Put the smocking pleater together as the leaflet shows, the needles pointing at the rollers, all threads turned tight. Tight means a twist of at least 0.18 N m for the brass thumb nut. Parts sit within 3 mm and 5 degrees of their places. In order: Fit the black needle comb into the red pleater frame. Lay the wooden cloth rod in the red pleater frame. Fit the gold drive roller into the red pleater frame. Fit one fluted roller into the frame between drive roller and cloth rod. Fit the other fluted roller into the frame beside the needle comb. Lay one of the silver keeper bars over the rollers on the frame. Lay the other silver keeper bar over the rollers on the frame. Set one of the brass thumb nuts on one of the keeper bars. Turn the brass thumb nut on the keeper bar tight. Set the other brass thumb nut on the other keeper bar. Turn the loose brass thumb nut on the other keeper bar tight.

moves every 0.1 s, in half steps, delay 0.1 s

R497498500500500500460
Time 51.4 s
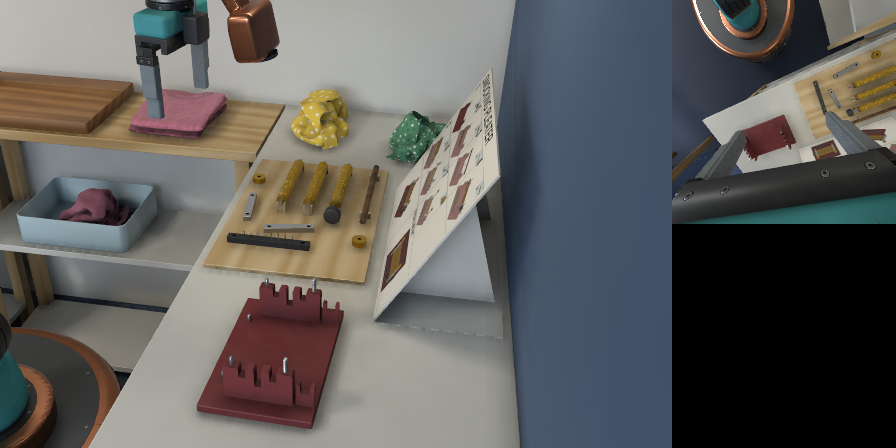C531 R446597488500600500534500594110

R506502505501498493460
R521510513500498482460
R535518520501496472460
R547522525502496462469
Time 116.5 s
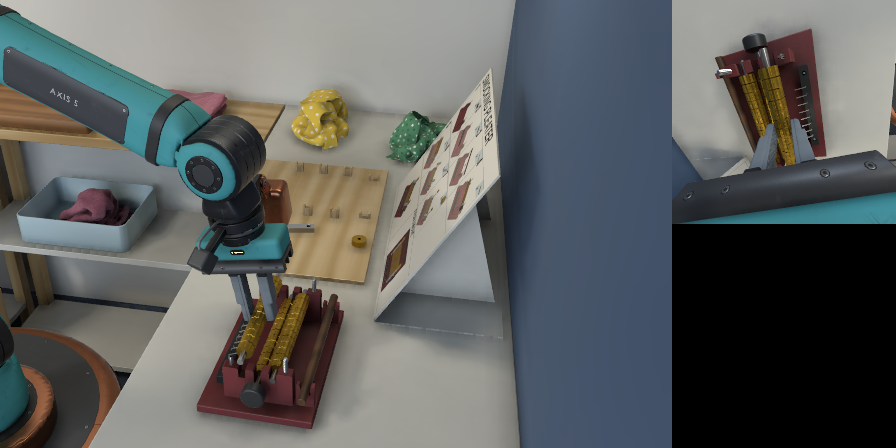C531 R477655443517598497403517517020

hold
R499498501
R497502503
R497508503
R499512501
R497514500
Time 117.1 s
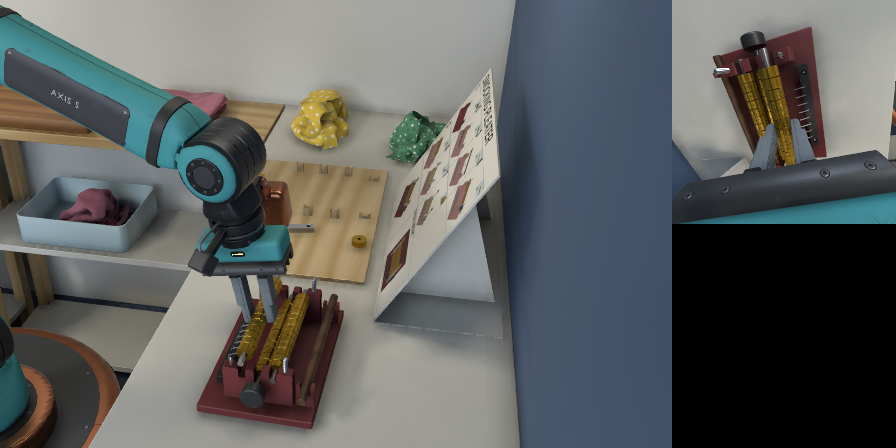C531 R477656444517599497403517517020

R497514500
R497514500
R499512501
R499508501
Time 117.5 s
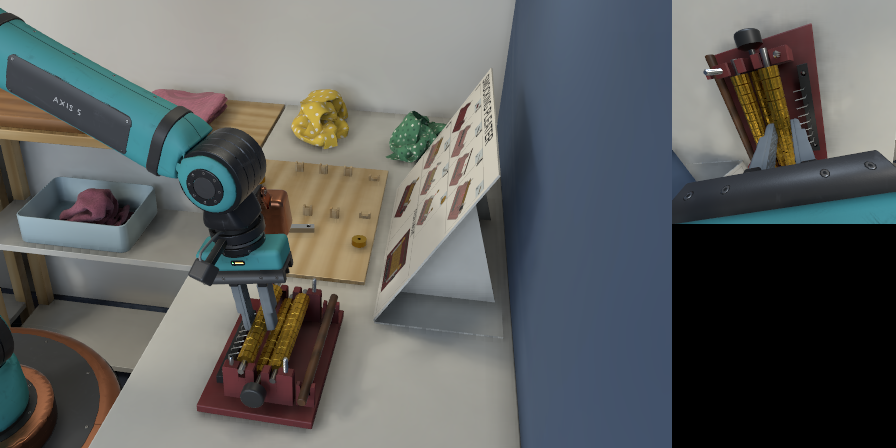C531 R477659444517598497403517518020

hold
hold
hold
R499498499500500500510
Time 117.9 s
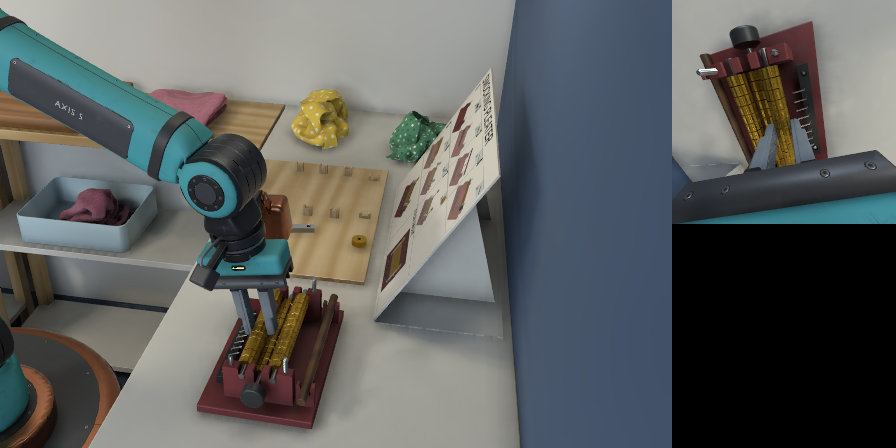C531 R477661444517598497403517517020

R499498499500500500506
hold
R499498501
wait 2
R496472502
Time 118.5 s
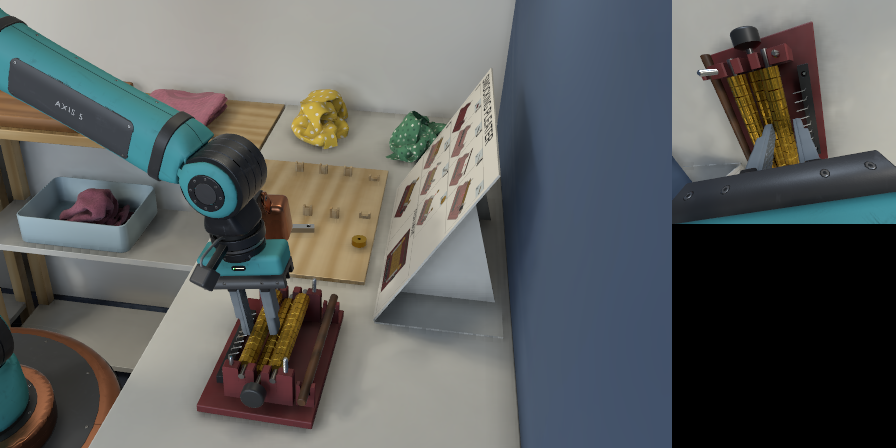C531 R477661444517599497403517517026

R492444503
R491414513500500497500
R493406529499500492500
R495426563499498483500
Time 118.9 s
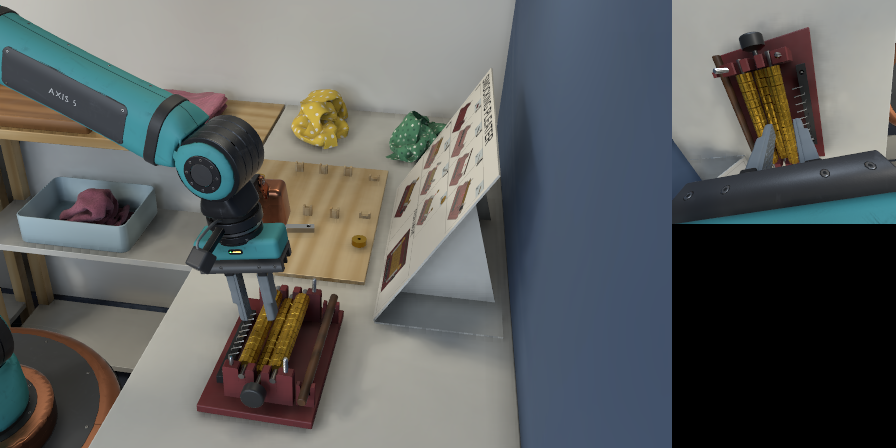C531 R476653444517598497403518517026

R492454594499496477500
R489482615500494473500
R488494623500494473500
R486502624504494477500
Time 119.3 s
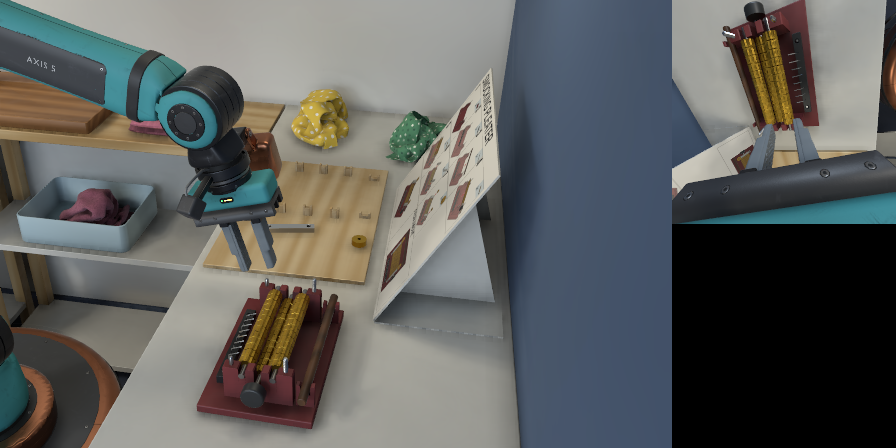C531 R475643462531595496406532515026

R485506626509492484500
R482510626514492493500
R481514627517492502500
R480516629522490509500
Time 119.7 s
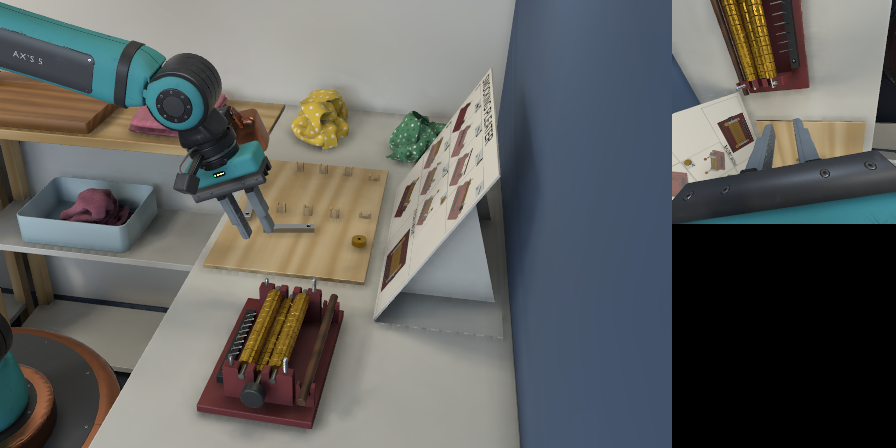C531 R473644482539592501409539513026

R477518629526488515500
R474518629531488522500
R474518629533488526500
R476518630533486526500
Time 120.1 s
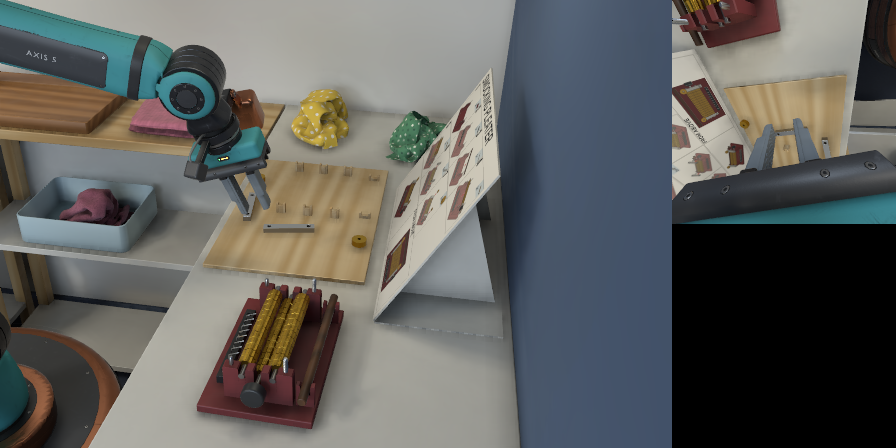C531 R469647508529594519405528512026

R476518630533486526500
R474518629533486526500
R475520622534488525500
R480530605530490521500
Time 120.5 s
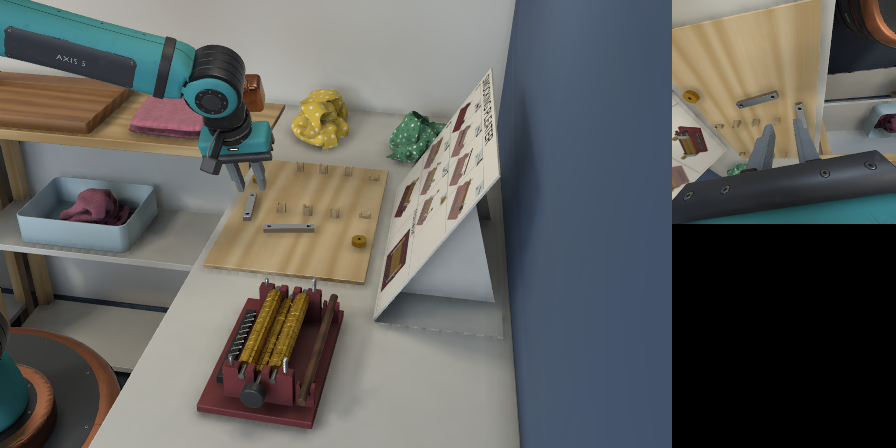C531 R465651528514592536401512508026

R482542580524492516500
R489546549515496510500
R494542522
R498528506
